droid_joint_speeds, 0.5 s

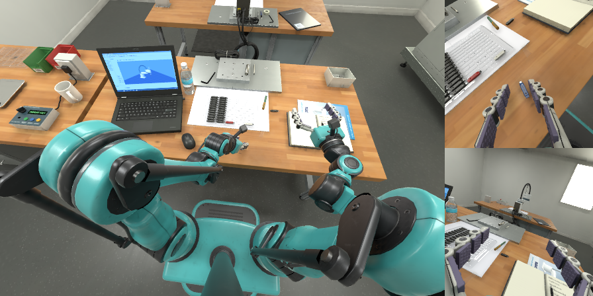R joints 34 2 150 84 48 90, 507 -275 1007, 97 24 -7, 24 -97 6, 116. L joints -24 11 156 9 51 166, 446 -37 810, 53 -36 -77, -56 -83 0, 43. Torso joints 11. Camera 37 6 1499, 47 5 -88, 11 -99 0

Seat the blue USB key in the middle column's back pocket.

[0.00, 0.00, 0.00, 0.00, 0.00, 0.00, 0.00, 0.00, 0.03, 0.04, 0.00, 0.00, 0.01, 0.63, 0.000]
